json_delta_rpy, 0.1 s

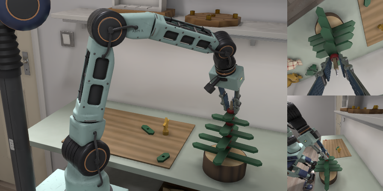R 447 -341 273, 47 -12 -87, 24 97 0, 25. Base. Camera -661 -467 746, 85 36 -38, 39 -92 2

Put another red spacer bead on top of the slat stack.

{"arm": {"grip": 0.32}}
